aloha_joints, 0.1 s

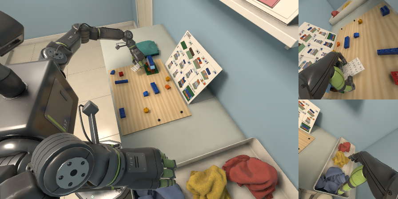R joints 3 125 27 128 -74 64 -128, 370 -260 414, 0 0 -100, 100 0 0, 96, tips 15 -12 123, 21 106 124, 4 106 125, -13 107 122, -28 104 102. L joints 49 78 -68 65 131 -62 -88, 413 525 67, 0 1 -100, -56 83 0, 26, tips 17 -19 107, 17 -76 107, 6 -45 63, -10 -41 57, -22 -41 51. Torso joints 435. Base. Camera 377 -349 820, 7 59 -80, 99 -16 -3
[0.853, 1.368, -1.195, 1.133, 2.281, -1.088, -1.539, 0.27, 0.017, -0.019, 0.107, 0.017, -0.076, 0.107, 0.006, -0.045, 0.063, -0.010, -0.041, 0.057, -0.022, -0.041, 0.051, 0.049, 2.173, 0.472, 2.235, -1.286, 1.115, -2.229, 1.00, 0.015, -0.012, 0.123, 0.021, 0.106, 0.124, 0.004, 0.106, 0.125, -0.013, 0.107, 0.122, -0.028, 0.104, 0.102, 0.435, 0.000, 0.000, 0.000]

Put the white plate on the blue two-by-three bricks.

[0.875, 1.423, -1.185, 1.220, 2.245, -1.004, -1.343, 0.11, 0.017, -0.030, 0.103, 0.018, -0.065, 0.104, 0.006, -0.045, 0.062, -0.010, -0.043, 0.056, -0.022, -0.042, 0.051, 0.049, 2.173, 0.472, 2.235, -1.286, 1.115, -2.229, 1.00, 0.015, -0.012, 0.123, 0.021, 0.106, 0.124, 0.004, 0.106, 0.125, -0.013, 0.107, 0.122, -0.028, 0.104, 0.102, 0.435, 0.000, 0.000, 0.000]
